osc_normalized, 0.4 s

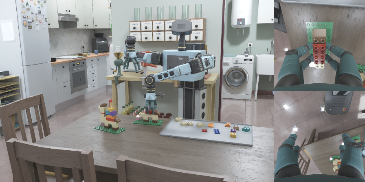R 291 -319 334, 0 0 -100, 0 100 0, 112, tips 19 -66 131, 19 66 131, -19 66 131, -19 -66 131. L 486 39 84, -1 0 -100, 92 39 -1, 24, tips 19 20 130, 19 -20 131, -19 -20 131, -19 21 131. Camera 1879 1183 609, -72 -66 -21, -67 74 -2

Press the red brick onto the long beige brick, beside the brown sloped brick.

[-0.003, 0.000, 0.001, 0.000, 0.000, 0.000, -1.00, 0.000, 0.000, 0.000, 0.000, 0.000, 0.000, 0.000, 0.000, 0.000, 0.000, 0.000, 0.000, -0.003, 0.000, -0.063, 0.000, 0.000, 0.000, 0.83, 0.000, 0.000, 0.000, 0.000, 0.000, 0.000, 0.000, 0.000, 0.000, 0.000, 0.000, 0.000]
